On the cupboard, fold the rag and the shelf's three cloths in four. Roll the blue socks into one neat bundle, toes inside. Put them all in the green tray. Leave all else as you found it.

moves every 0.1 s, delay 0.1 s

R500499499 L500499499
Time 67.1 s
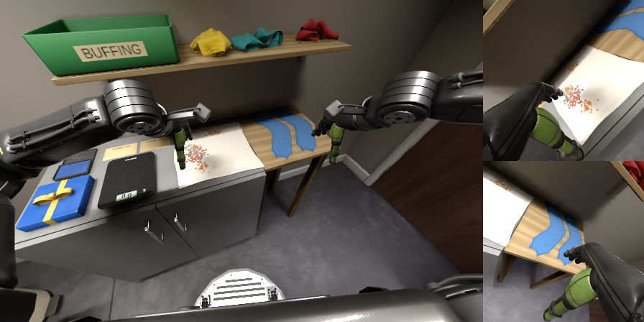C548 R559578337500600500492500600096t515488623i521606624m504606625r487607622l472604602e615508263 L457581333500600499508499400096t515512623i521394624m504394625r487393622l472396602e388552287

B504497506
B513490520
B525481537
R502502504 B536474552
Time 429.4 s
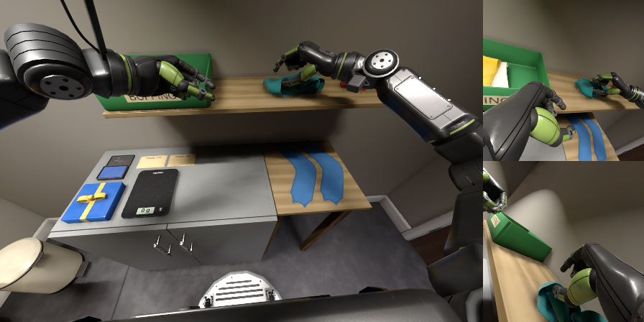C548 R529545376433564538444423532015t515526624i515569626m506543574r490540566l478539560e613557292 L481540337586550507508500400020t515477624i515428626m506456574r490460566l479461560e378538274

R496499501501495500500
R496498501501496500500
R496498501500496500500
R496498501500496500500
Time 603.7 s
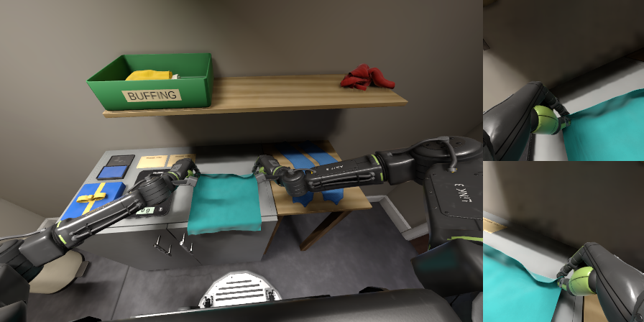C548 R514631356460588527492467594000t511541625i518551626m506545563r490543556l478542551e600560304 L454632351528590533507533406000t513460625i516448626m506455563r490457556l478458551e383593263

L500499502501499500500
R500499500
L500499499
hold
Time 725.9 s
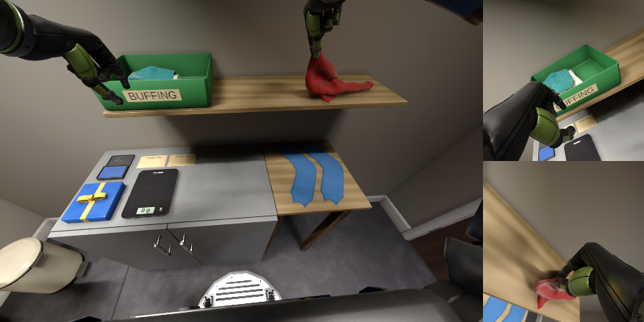C548 R544528367532593515502484599000t515539625i517550625m506545563r490543556l478542551e590509296 L437539333518596520508519402021t515478624i516428625m506457575r490460566l478461559e373534263

R484497485501496509500 L504523498500501491500t500500501i499499500r500499500e492512485
R485498485501497509500 L504522498500502491500i499500500r500500501
R485499484500497509500 L504522498500502490500r500500501
R485500483500497509500 L504521498500502490500m500500501
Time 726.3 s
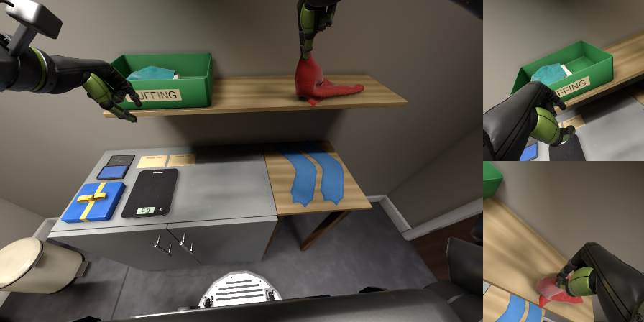C548 R536526360519597518499482598000t515539625i517550625m506545563r490543556l478542551e592510294 L439550332531593520508518402020t515478625i515428625m506457574r490460566l478461559e370540257

R485501482500497508500 L504520498500502491500
R485501480500497508500 L505519497500501492500
R485502480500497509500 L505518497500501492500
R485502480500497509500 L505517497500501491500
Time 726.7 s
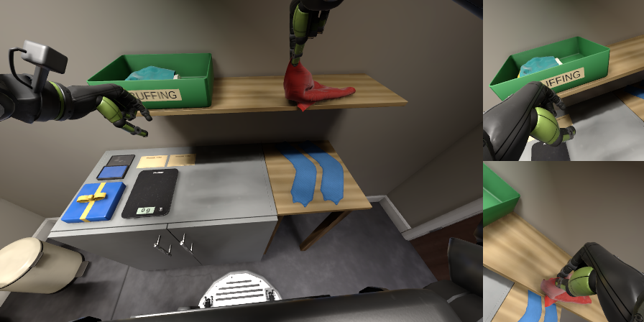C548 R529527354507598519496482598000t515539625i517550625m506545563r490543556l478542551e595511294 L441558331543588518508517402021t515478625i515429625m506457574r490460566l478461559e367546251

R486503480500497509500e506501496 L506517497500501490500t500499499
R486503481500497508500 L506517497499501490500
R487503481500497508500 L507518497499502490500
R488504482500497508500 L508518497500502489500
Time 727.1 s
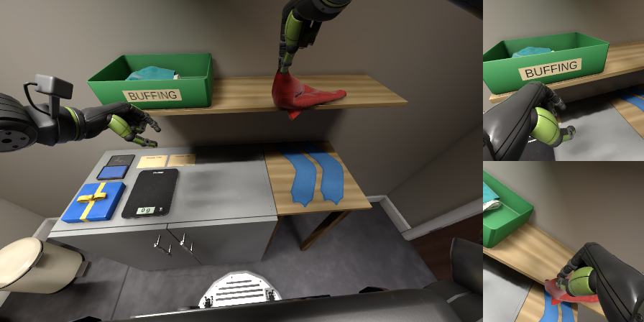C548 R521529345492598519494480598000t515539625i517550625m506545563r490543556l478542551e597512293 L444567330557580517509514401020t515477624i515429625m506457574r490460566l478461559e366549245

R489504484500498507500 L509519497499501488500i500501500
R491504485500498506500 L510519497499501488500t500496499i501505499m500500499r500500498l501500499
R492504486499498506500 L510519497499501488500t500501500i501500500m500499500r500500499l501500500
R494504489499498505500 L510518497499501488500t500497500i500503500m500500499
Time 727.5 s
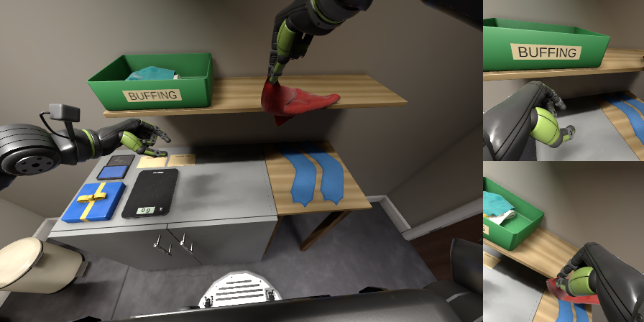C548 R516531339482596519493479598000t515539625i517550625m506545563r490543556l478542551e599513292 L447574330569571515509512401019t515477624i515429625m506457574r490460566l478461559e365552242

R496504491500498504500 L509517497499501489500t500502501i499498501m500500501r500500501l500500501
R497505493500499504500 L509516497499501489500
R497506494500499504500 L509515497499501490500t500501500
R497507495499499503500 L509514498500501491500
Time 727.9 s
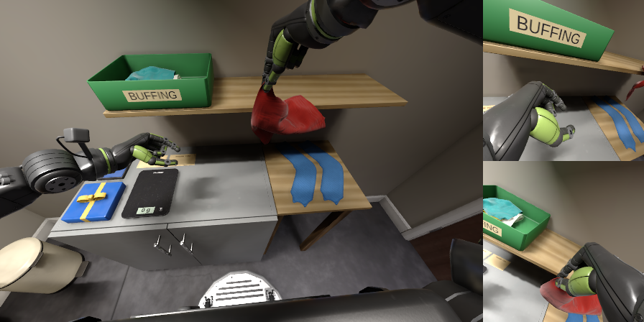C548 R512533334474595518492479597000t514539625i517550625m506545563r490543556l478542551e600515292 L452582328582556512509508401019t515477624i515429626m506457574r490460566l479461559e365555241

R498508495499499503500 L508512498500501492500
R499508495500500503500 L507509498499501493500
R500507495500500502500 L505507498499501494500
R500505497 L504505498500500496500
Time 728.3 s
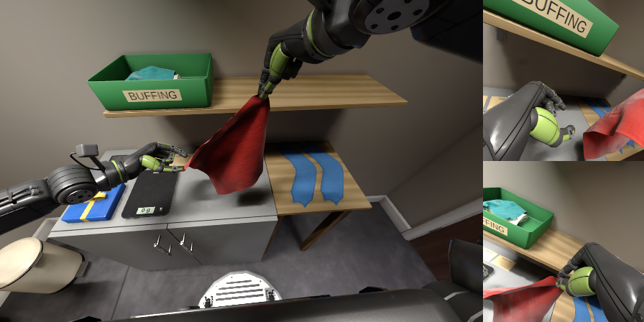C548 R511537333470594517492479598000t514539625i517550625m506545563r490543556l478542551e602518293 L456587328588546511509506401019t515476624i515429626m506457575r490460566l479461560e366558243

R500503498500500501500 L503503498500500498500
R500501498
hold
L501499499500500500500
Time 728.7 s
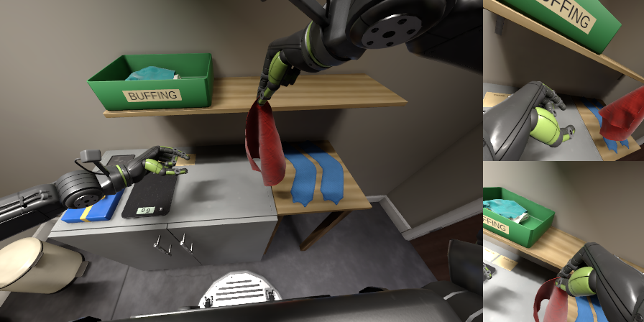C548 R510539332468593517493479598000t514539625i517550625m506545563r490543556l478542551e602519293 L457589327591541510509505401019t515476624i515429626m506457575r490460566l479461560e366559244

hold
hold
hold
L502499499
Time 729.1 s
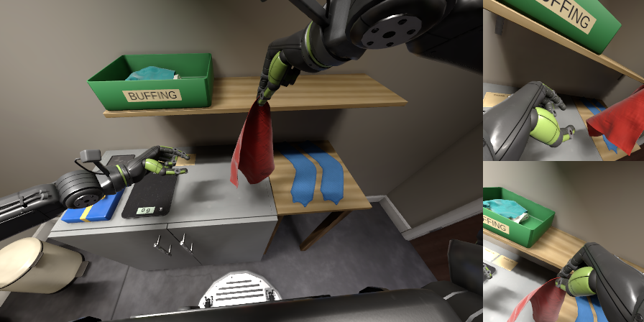C548 R510539332468593517493479598000t514539625i517550625m506545563r490543556l478542551e602519293 L457589327591541510509505401019t515476624i515429626m506457575r490460566l479461560e366559244

hold
hold
hold
L501499500
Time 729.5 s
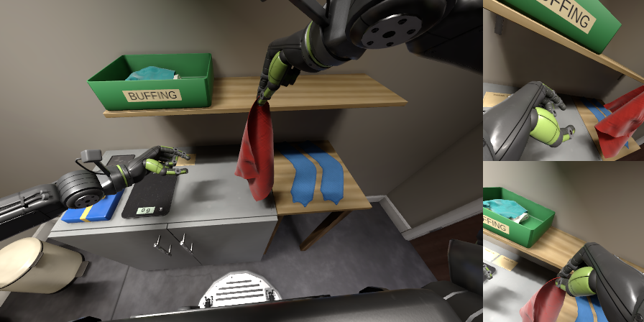C548 R510539332468593517493479598000t514539625i517550625m506545563r490543556l478542551e602519293 L457589327591541510509505400019t515476624i515429626m506457575r490460566l479461560e366559244

hold
hold
hold
hold
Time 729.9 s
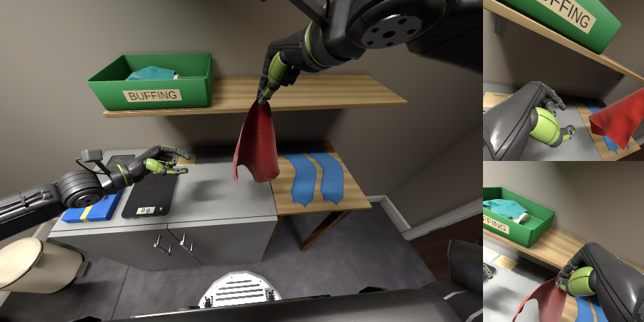C548 R510539332468593517493479598000t514539625i517550625m506545563r490543556l478542551e602519293 L457589328591541510509505401019t515476624i515429626m506457575r490460566l479461560e366559244

hold
hold
hold
hold
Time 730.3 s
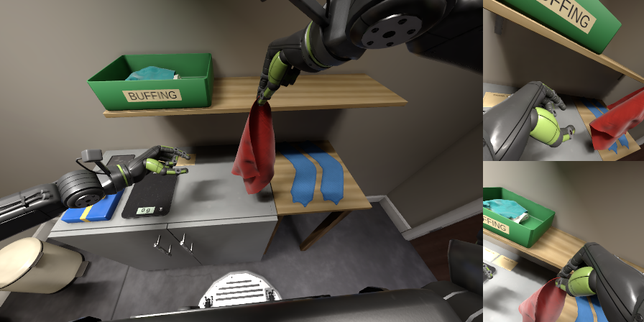C548 R510539332468593517493479598000t514539625i517550625m506545563r490543556l478542551e602519293 L457589328591541510509505401019t515476624i515429626m506457575r490460566l479461560e366559244

hold
hold
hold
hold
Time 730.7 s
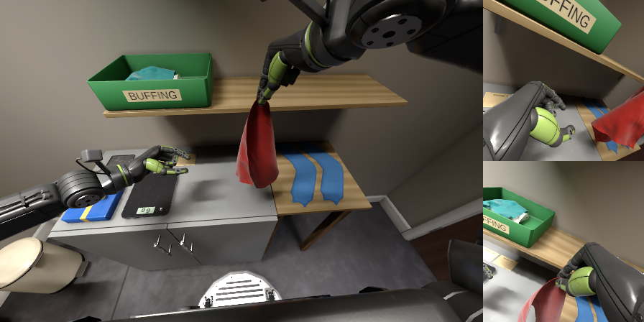C548 R510539332468593517493479598000t514539625i517550625m506545563r490543556l478542551e602519293 L457589328591541510509505401019t515476624i515429626m506457575r490460566l479461560e366559244

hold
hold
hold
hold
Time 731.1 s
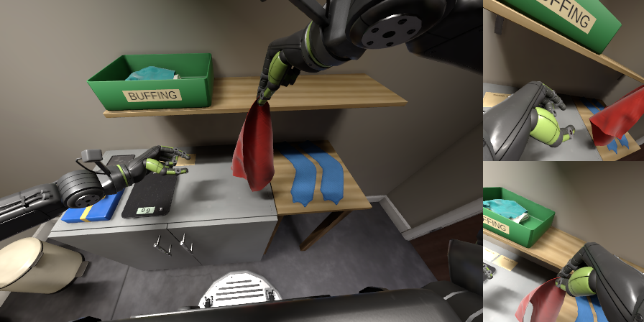C548 R510539332468593517493479598000t514539625i517550625m506545563r490543556l478542551e602519293 L457589328591541510509505401019t515476624i515429626m506457575r490460566l479461560e366559244

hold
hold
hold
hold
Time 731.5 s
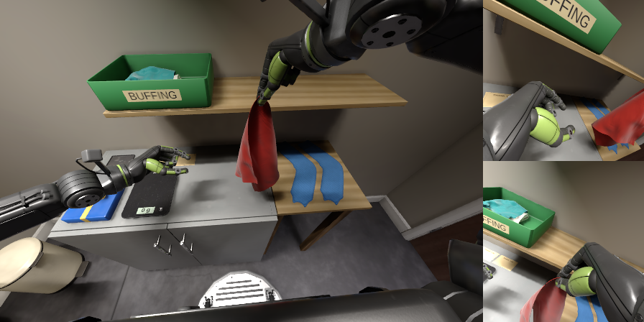C548 R510539332468593517493479598000t514539625i517550625m506545563r490543556l478542551e602519293 L457589328591541510509505401019t515476624i515429626m506457575r490460566l479461560e366559244

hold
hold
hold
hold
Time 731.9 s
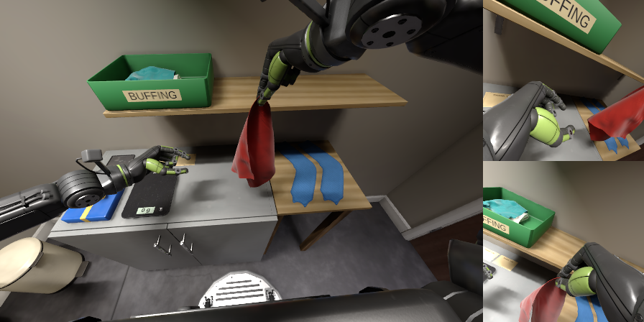C548 R510539332468593517493479598000t514539625i517550625m506545563r490543556l478542551e602519293 L457589328591541510509505401019t515476624i515429626m506457575r490460566l479461560e366559244

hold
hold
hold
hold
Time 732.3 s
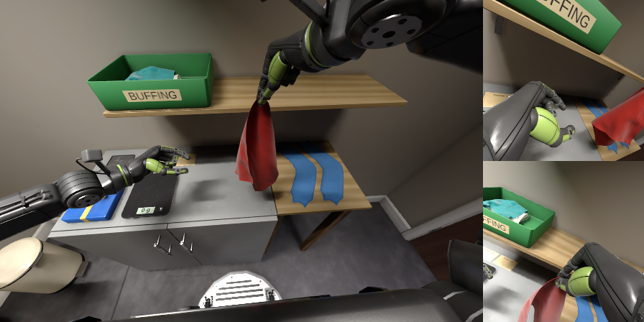C548 R510539332468593517493479598000t514539625i517550625m506545563r490543556l478542551e602519293 L457589328591541510509505401019t515476624i515429626m506457575r490460566l479461560e366559244

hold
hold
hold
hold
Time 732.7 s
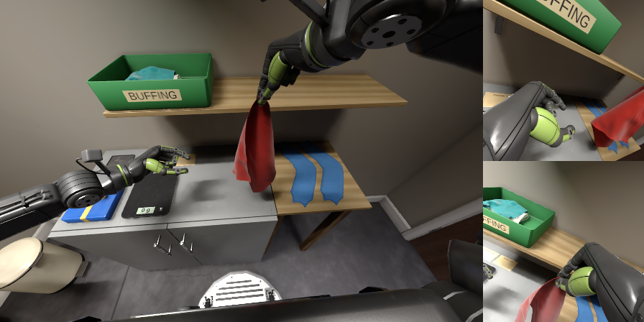C548 R510539332468593517493479598000t514539625i517550625m506545563r490543556l478542551e602519293 L457589328591541510509505401019t515476624i515429626m506457575r490460566l479461560e366559244

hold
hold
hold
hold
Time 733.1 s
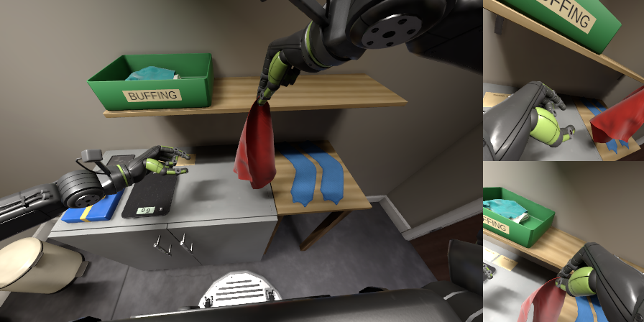C548 R510539332468593517493479598000t514539625i517550625m506545563r490543556l478542551e602519293 L457589328591541510509505401019t515476624i515429626m506457575r490460566l479461560e366559244

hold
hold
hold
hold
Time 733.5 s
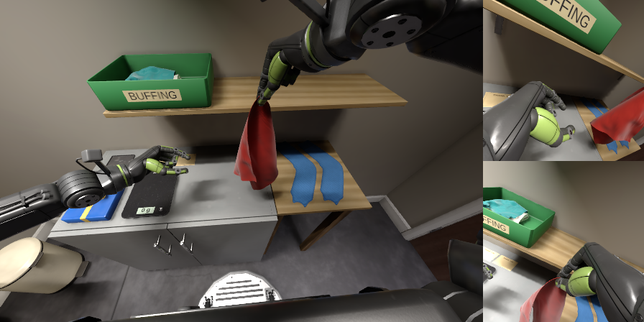C548 R510539332468593517493479598000t514539625i517550625m506545563r490543556l478542551e602519293 L457589328591541510509505401019t515476624i515429626m506457575r490460566l479461560e366559244

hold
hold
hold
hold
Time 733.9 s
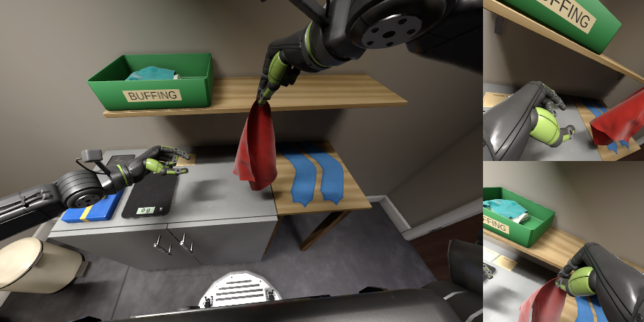C548 R510539332468593517493479598000t514539625i517550625m506545563r490543556l478542551e602519293 L457589328591541510509505401019t515476624i515429626m506457575r490460566l479461560e366559244

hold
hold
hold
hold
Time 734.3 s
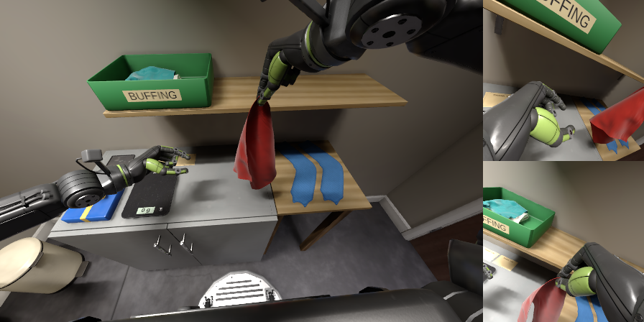C548 R510539332468593517493479598000t514539625i517550625m506545563r490543556l478542551e602519293 L457589328591541510509505401019t515476624i515429626m506457575r490460566l479461560e366559244

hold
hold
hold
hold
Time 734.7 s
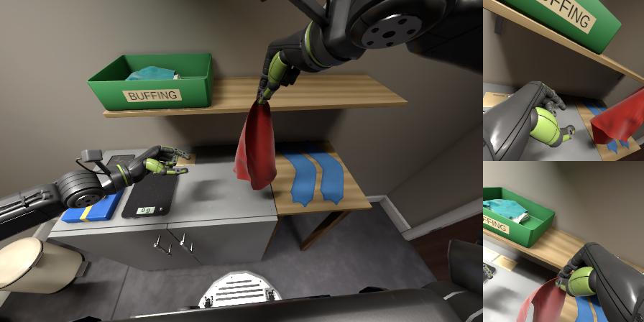C548 R510539332468593517493479598000t514539625i517550625m506545563r490543556l478542551e602519293 L457589328591541510509505401019t515476624i515429626m506457575r490460566l479461560e366559244

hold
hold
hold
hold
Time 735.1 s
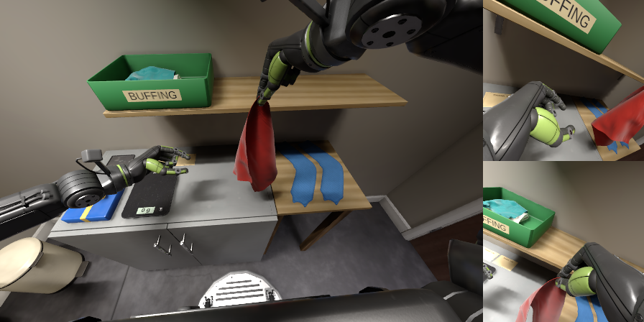C548 R510539332468593517493479598000t514539625i517550625m506545563r490543556l478542551e602519293 L457589328591541510509505401019t515476624i515429626m506457575r490460566l479461560e366559244

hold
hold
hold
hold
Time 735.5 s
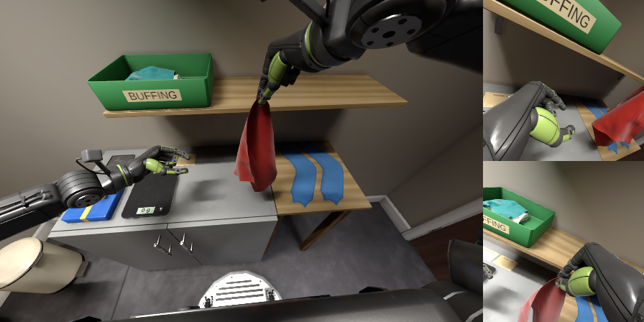C548 R510539332468593517493479598000t514539625i517550625m506545563r490543556l478542551e602519293 L457589328591541510509505401019t515476624i515429626m506457575r490460566l479461560e366559244

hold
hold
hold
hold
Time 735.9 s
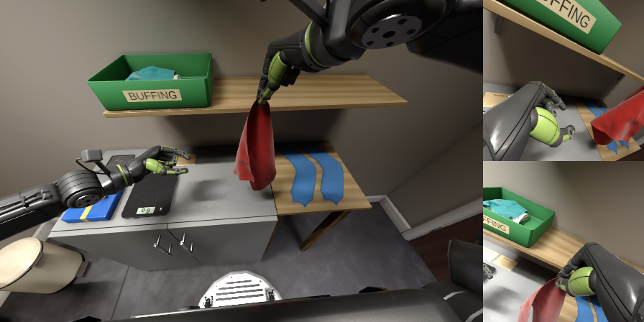C548 R510539332468593517493479598000t514539625i517550625m506545563r490543556l478542551e602519293 L457589328591541510509505401019t515476624i515429626m506457575r490460566l479461560e366559244

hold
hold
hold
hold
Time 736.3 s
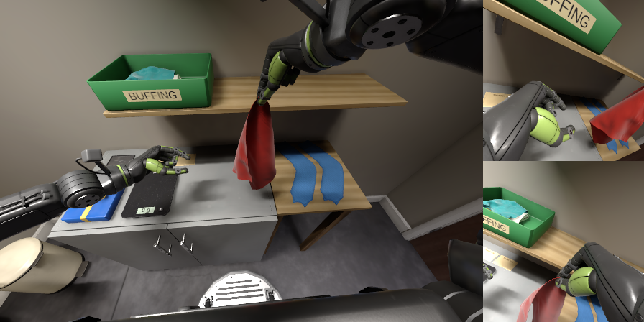C548 R510539332468593517493479598000t514539625i517550625m506545563r490543556l478542551e602519293 L457589328591541510509505401019t515476624i515429626m506457575r490460566l479461560e366559244

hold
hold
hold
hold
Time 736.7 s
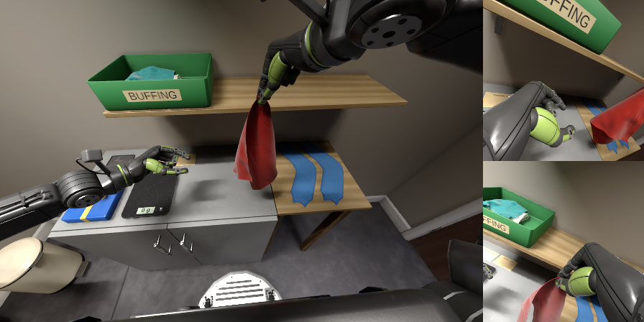C548 R510539332468593517493479598000t514539625i517550625m506545563r490543556l478542551e602519293 L457589328591541510509505401019t515476624i515429626m506457575r490460566l479461560e366559244

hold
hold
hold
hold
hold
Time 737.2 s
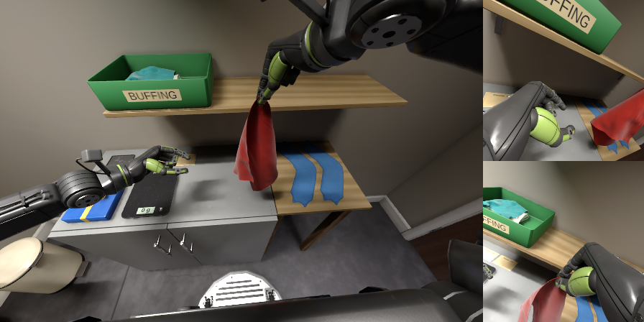C548 R510539332468593517493479598000t514539625i517550625m506545563r490543556l478542551e602519293 L457589328591541510509505401019t515476624i515429626m506457575r490460566l479461560e366559244

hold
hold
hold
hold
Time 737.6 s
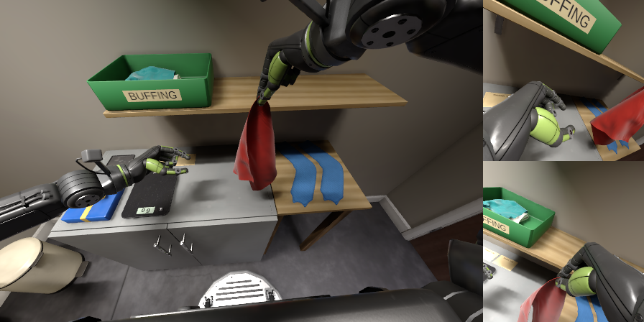C548 R510539332468593517493479598000t514539625i517550625m506545563r490543556l478542551e602519293 L457589328591541510509505401019t515476624i515429626m506457575r490460566l479461560e366559244

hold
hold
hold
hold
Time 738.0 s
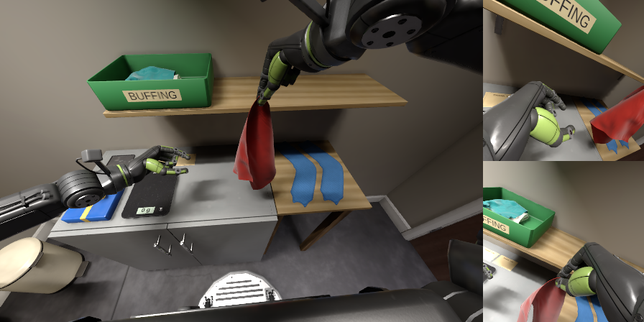C548 R510539332468593517493479598000t514539625i517550625m506545563r490543556l478542551e602519293 L457589328591541510509505401019t515476624i515429626m506457575r490460566l479461560e366559244

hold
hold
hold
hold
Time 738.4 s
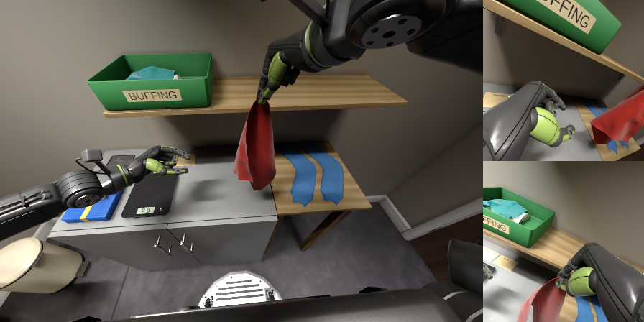C548 R510539332468593517493479598000t514539625i517550625m506545563r490543556l478542551e602519293 L457589328591541510509505401019t515476624i515429626m506457575r490460566l479461560e366559244

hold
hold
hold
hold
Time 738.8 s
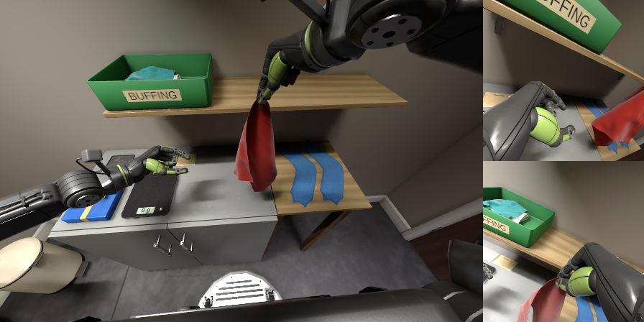C548 R510539332468593517493479598000t514539625i517550625m506545563r490543556l478542551e602519293 L457589328591541510509505401019t515476624i515429626m506457575r490460566l479461560e366559244

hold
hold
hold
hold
